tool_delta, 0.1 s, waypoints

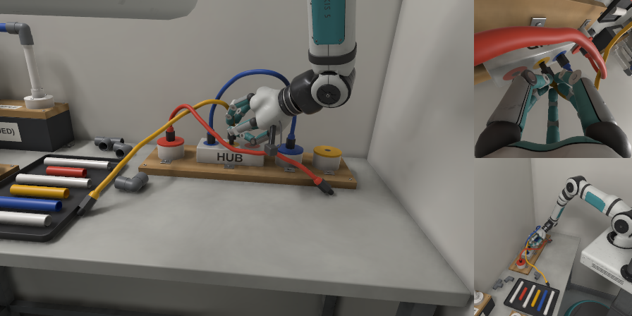R 8 215 693, -66 52 55, -35 -85 38, 16, tips 0 -14 146, 15 -5 146, 10 14 147, -10 14 147, -15 -5 146. Base. Camera 321, 2 39 92, 100 -4 0

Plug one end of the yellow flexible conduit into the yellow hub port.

R501496504504499498501t500499501i500500500m477495489r525492485l500500500 B500500501
